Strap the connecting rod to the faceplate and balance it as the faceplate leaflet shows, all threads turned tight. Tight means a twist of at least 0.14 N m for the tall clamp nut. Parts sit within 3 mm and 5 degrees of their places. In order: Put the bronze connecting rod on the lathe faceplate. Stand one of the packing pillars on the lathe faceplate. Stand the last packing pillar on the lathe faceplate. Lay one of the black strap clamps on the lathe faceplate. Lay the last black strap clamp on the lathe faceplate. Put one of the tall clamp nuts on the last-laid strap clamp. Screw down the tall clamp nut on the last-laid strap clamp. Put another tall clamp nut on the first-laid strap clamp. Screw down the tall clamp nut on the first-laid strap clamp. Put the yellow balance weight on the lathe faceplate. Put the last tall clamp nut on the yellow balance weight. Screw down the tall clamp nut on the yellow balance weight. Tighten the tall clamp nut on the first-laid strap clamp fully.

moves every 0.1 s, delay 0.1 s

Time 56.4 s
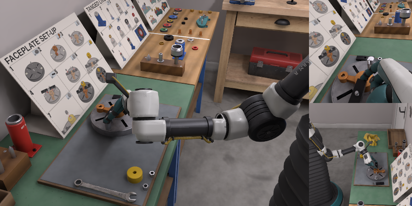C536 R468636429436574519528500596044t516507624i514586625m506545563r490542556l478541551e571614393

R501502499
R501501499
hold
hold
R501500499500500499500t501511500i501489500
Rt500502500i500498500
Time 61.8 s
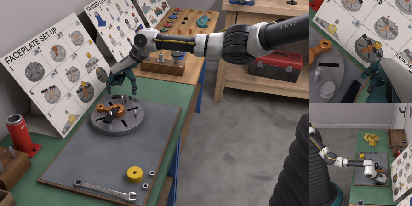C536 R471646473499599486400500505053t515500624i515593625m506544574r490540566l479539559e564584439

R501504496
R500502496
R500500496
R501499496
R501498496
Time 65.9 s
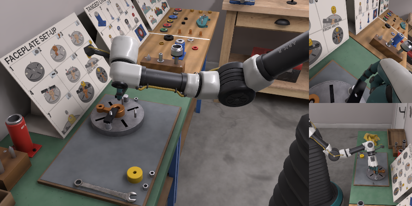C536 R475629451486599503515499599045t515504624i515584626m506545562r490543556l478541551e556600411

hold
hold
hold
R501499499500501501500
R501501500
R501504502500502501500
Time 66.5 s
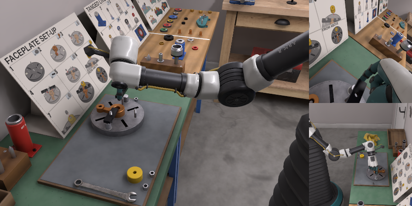C536 R475629451486599503515500599045t515504624i515584626m506545562r490543556l478541551e556600411

R501503502
R501502501500501501500
R501501499
R502503499
R502503499
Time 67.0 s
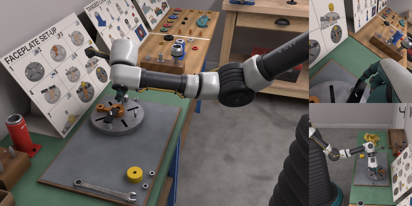C536 R474632452485599503517500599045t515504624i515584626m506545562r490543556l478541551e556600411

R502504499
R501504499
R501504499
R501503499
R501503499
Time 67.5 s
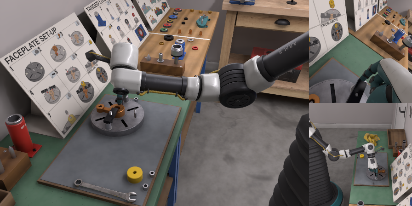C536 R475635452485599503517500599045t515504624i515584626m506545562r490543556l478541551e557600410

R502504499
R502504499
R501503499
hold
R501499499
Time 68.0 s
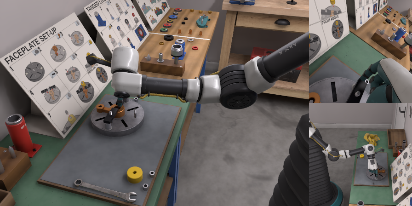C536 R475637452485599503517500599046t515504624i515584626m506545562r490543556l478541551e557601410

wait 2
R501500499t501511500i501490499
Rt500502500i500498500
Rt500498500i500502500
Rt500496500i500504500
Rt500494500i500507500m500499502r500499501l500499501
Ri500507500m500499506r500500503l500499504
Ri500504500m500498507r500499504l500499503
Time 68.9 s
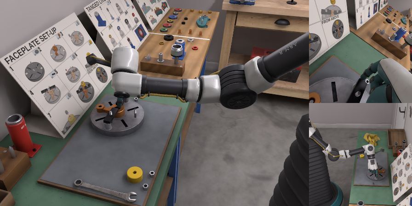C536 R475637452485599502517500599053t515500624i514591625m506544564r490542557l478541552e557601410

Rm500499507r500497504l501499506
R502496500m500500506r500498505
R504490503t500500501r500499505l501499504
R507486508500497499500l500500502
R510487513500489498500t500503500r500500502l500500501
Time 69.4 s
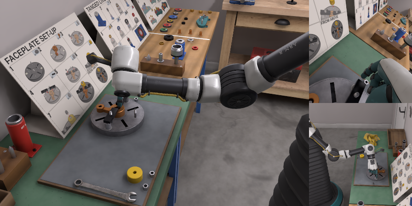C536 R475636453485599502517500599056t515497624i514593625m506543573r490540564l479539559e557601411

R512492516500482497500m500500501
R511497516500477496500r500500501
R510499514500475495500
R508500512501475495500
R508501511501475496500
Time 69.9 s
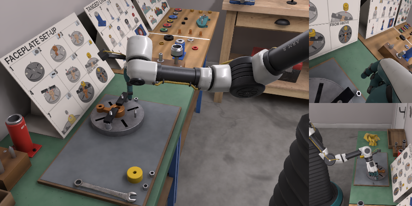C536 R480634461492600498481500598053t515500624i514593625m506543574r490540566l478539559e569601425

R508501511502475496500
R509501512502475496500
R510502513502477496500
R509502511501481497500
R505501506501489499500
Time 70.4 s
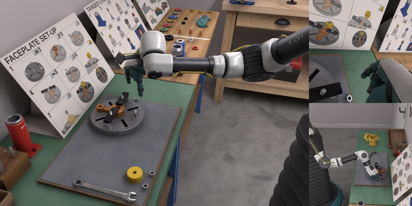C536 R485636467499600500445500584053t515500624i514593625m506543574r490540566l478539559e580596438

hold
hold
R500498499500500500500
hold
Rt500505500i500497500
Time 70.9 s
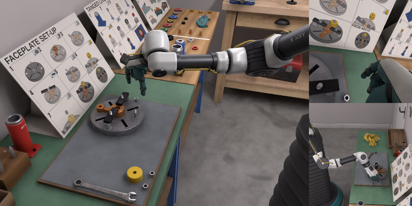C536 R485636467500600500442500581053t515500624i514593625m506543574r490540566l478539559e581595440

Rt500513500i500489500
Rt500513500i500489500
Rt500512500i500489500
Rt500511500i500489500
Rt500510500i500488500
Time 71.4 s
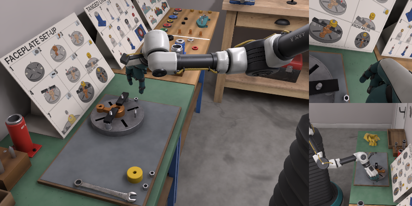C536 R485636467500600500442500581032t515515624i514580626m506543574r490540566l478539559e581595440

Rt500508500i500488500
Rt500508500i500494500
Rt500502500i500495500
Rt500503500
Ri501494499
Ri500499500
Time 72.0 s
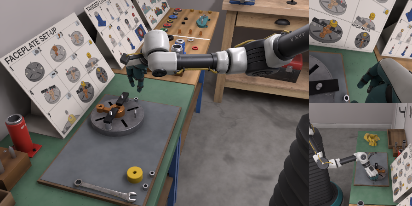C536 R485636467500600500442500581014t515526624i515566626m506543574r490540566l478539559e581595440

R501499499
R501506499
R500516499500501500500
R500524499500502499500
R500527499
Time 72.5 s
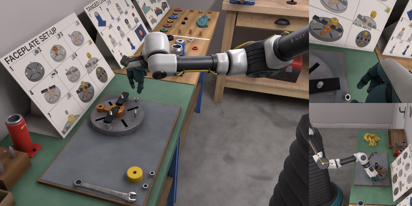C536 R485640467500600500443500582012t515527624i515566626m506543574r490540566l478539559e580597437

R500524499
R501519499
R500509499
hold
R501501499
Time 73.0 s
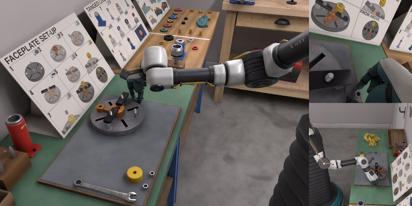C536 R485649467500600500443501582013t514527624i515566626m506543574r490540566l478539559e579600433

R501501499500501500500t501501500
hold
hold
Rt501505500i501494500
hold
Ri500495500
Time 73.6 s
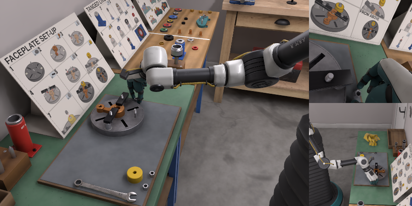C536 R485649467500600499444501583012t514528624i515565626m506543574r490540566l478539559e579600433

Rt501506500i500498499
Rt500507500
Rt500508499
Rt500509499
Rt500510499
hold
Rt501510499
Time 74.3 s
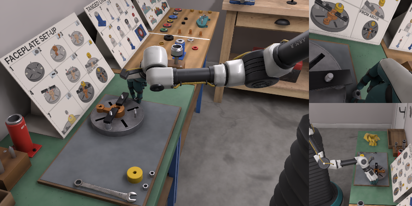C536 R485649467500600499444501583007t514532626i515563626m506543575r490540566l478539559e579600433

Rt501511499
Rt502512497i501494499m500500499
Rt502517494i502488497m500500497r500500498l500500498
Rt502522492i502484495r500500497l501500497
Rm500500497
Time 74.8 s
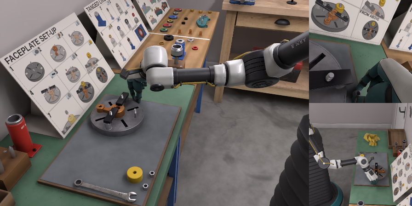C536 R485649467500600499444501583001t514536625i516559625m506544573r490540565l478539558e579600433

Rm500500497r500500497l501501497
R501499500m500500497r500500497
R501492501m500500497l500500498
R501484501501497500500m500500497r500500497l500500498
R500476500501488501500
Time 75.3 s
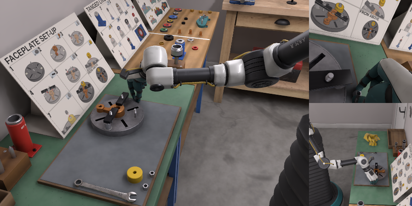C536 R485649467501600499444501583000t514537625i516559625m506544569r490540561l479540555e579600433

R501475499500480500500t503518494m500500497r500501497l500501498
R501477498500474500500
R501480498500472500500m500500497l500501498
R500483497500471500500r500501499
R499484497500471500500
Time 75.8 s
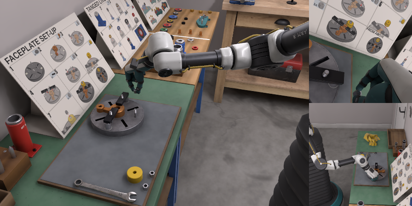C536 R485639468500600500421500562000t513537625i516559625m506544565r490541557l478541552e585591445

R498485496499471500500t504517494m500501499r499501499l500501499
R497485495499471500500
R497487494499471500500
R496489492500472500500
R495490491500472500500
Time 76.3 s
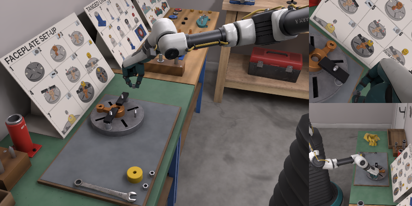C536 R484633466501600500402501518000t515537625i516560625m506545563r490542556l478542551e588576456

R494491490500472500500
R494493490500472500500
R494495489500471500500
R494496489500471500500
R493497488500471500500
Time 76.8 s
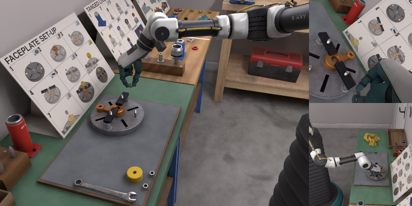C536 R481630462501600501404501473000t515537625i516560625m506545563r490542556l478542551e582575454

R493498487500471500500t502517495r500501500
R493498486500471500500
R493498486500471500500
R492498486500472500500
R491498485500474500500
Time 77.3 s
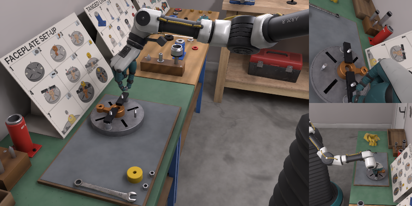C536 R477630456500600500430500428000t514537626i516560625m506545563r490543556l478542551e562579442

R493498486500478500500
R497498490501487500500
R501497496501495500500
hold
hold
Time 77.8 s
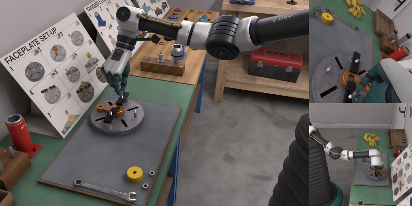C536 R473630452500600500450500414000t514537626i516560625m506545563r490543556l478542551e552577435

R502498499
hold
R501499498
R502501499t502516494i503485494
R503503499
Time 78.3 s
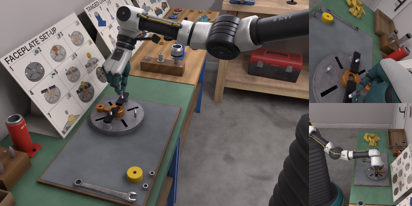C536 R473630452500600500450501414000t514537626i516560625m506545563r490543556l478542551e552576435

R504503499
R504502499
R503501499
R502500499
R502500498
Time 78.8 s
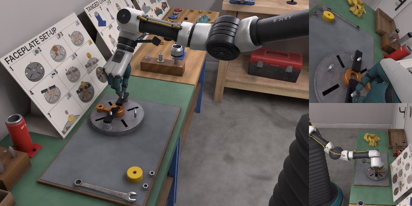C536 R474632452500600500450501414000t514537625i517559625m506545563r490543556l478542551e552577434

R502500498
R502500498
R502500499
R502499499
R502499499
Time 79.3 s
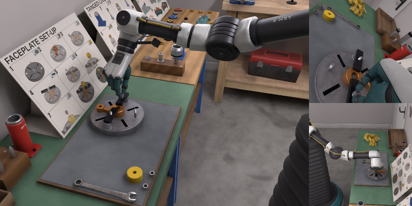C536 R474633452500600500450501414000t514537625i517559625m506545563r490543556l478542551e551577434

R502500499
hold
hold
R501499499500506500500
R501499499500514500500
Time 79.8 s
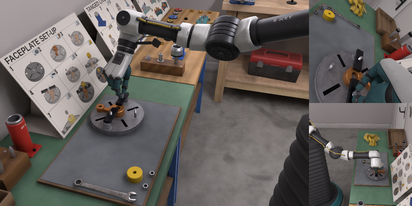C536 R474633452500600500449500414000t514537625i517559625m506545563r490543556l478542551e551577434

R502499500500526500500
R502499499500534500500
R502499499500539500500
R502500498500541501500
R502499498500542501500
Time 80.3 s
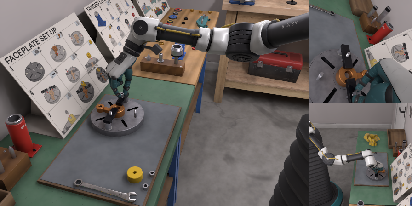C536 R474633452501600500412501452000t514537625i517559625m506545563r490543556l478542551e571584444

R501499498500543501500
R501499498500544501500
R501500498500545500500t504516495
R501500498500549500500
R500500498500554500500
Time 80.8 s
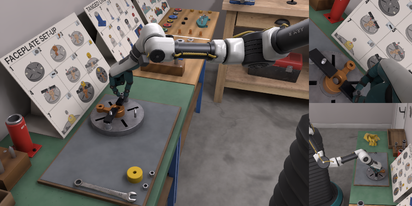C536 R474633452500600500401500514000t514537625i517559625m506545563r490543556l478542551e579590443

R500500498501557500500
R500500498501558500500
R500500498501559500500
R500500498500559499500
R500500498500559499500
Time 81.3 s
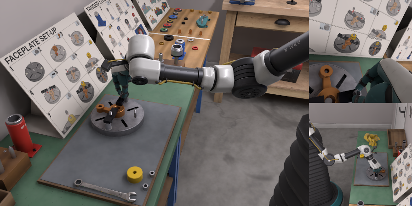C536 R474633452499600499452500588000t514537625i517559625m506545563r490543556l478542551e568602422

R500500498500558499500
R500499498501552499500t505517495
R500499498501544499500
R500499498501538499500
R501499498500529500500
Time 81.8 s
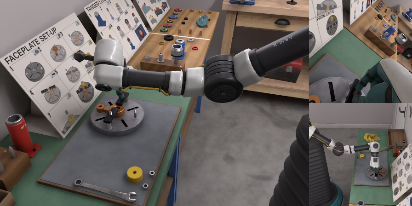C536 R474633452500600500532500595000t513537625i517559625m506545563r490543556l478542551e545592406

R501499498500516500500
hold
hold
hold
R502499499500495500500t503508498i500492498
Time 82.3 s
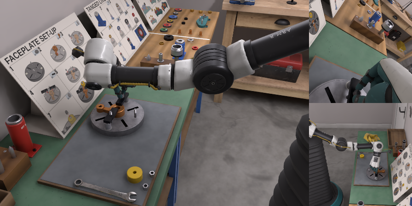C536 R474633451500600500550500586000t514537625i517559625m506545563r490543556l478542551e538583403

R503498500500488500500t499500500i500499500
R503498500500476500500t500498500i500502500
R503499500500464500500t500496500i501504500
R503499499500455500500t501491499i500507500m500500502r500499502l500499501
R503498499500449500500t501491498i499506500m500500504r500499504l501497503
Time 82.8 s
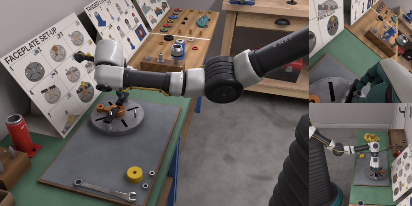C536 R474634452500600500510500600008t514532625i517564625m506545563r490542556l478542551e550596408

R502497499500445500500t501495499i499501500m500500506l500498504
R501498499500442500500t501500500i499497500m500500506r500499506l501498506
R501498499499442501500i499497500
R501498500499441501500t500502500r500499505l501500504
R501498499499442501500m500500502r500500502l500500502
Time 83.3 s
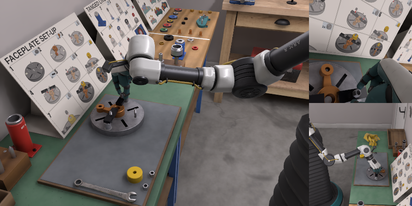C536 R474634452501600500426500568011t515528625i515564625m507545571r490541564l479539558e572600428

R501498499499444500500r500500502
R500497499499447500500m500500502l500500501
R500497500499452501500
R500497500499455501500m500500501
R500498501499457500500m500499501
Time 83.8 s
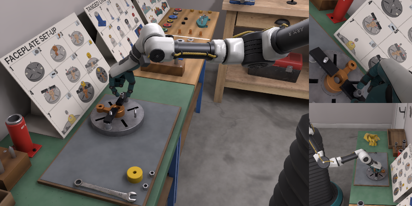C536 R475634452501600501401501489011t515529624i515564625m507544573r490541566l478539560e578588445

R499497501499457500500
R500498500499458500500m500499501
R500497499499460501500
R500498499499465500500
R500497499500468500500
